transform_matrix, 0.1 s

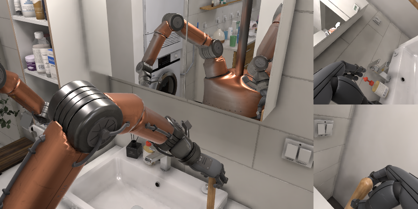R 552 -343 1166, 41 7 -91, 15 -99 -1, 25, tips 13 19 105, 18 55 106, 3 58 105, -10 54 102. L 582 216 1070, 30 -27 -91, -68 61 -41, 81, tips 13 11 103, 18 -89 104, 3 -89 105, -11 -90 102. Camera -68 -619 1731, 71 55 -45, 61 -79 -1
right matrix: 0.900 0.152 0.409 0.552 0.136 -0.988 0.069 -0.343 0.415 -0.006 -0.910 1.166; gripper: 0.025; thumb: 0.013 0.019 0.105; index: 0.018 0.055 0.106; middle: 0.003 0.058 0.105; ring: -0.010 0.054 0.102
left matrix: -0.669 -0.680 0.300 0.582 -0.743 0.610 -0.273 0.216 0.003 -0.405 -0.914 1.070; gripper: 0.081; thumb: 0.013 0.011 0.103; index: 0.018 -0.089 0.104; middle: 0.003 -0.089 0.105; ring: -0.011 -0.090 0.102

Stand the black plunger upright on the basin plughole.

right matrix: 0.900 0.153 0.409 0.552 0.136 -0.988 0.069 -0.343 0.415 -0.006 -0.910 1.166; gripper: 0.021; thumb: 0.013 0.025 0.104; index: 0.018 0.056 0.105; middle: 0.003 0.059 0.106; ring: -0.010 0.049 0.102
left matrix: -0.682 -0.668 0.298 0.572 -0.732 0.626 -0.271 0.229 -0.005 -0.403 -0.915 1.073; thumb: 0.013 0.010 0.103; ring: -0.011 -0.089 0.102
